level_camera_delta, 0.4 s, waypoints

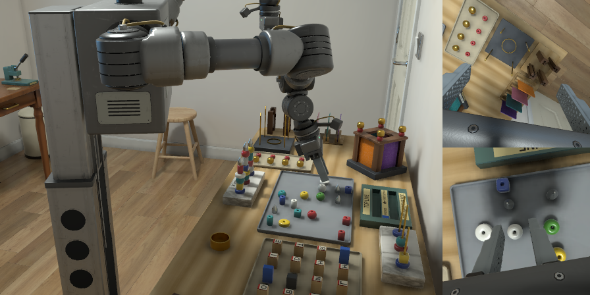R 285 531 1161, 40 91 -9, -20 -1 -98, 32. L 155 258 1539, 0 100 0, -6 0 100, 110. Camera 592, 0 36 93, 100 0 0

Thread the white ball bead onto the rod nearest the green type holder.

R497503507500500500500 L500500499
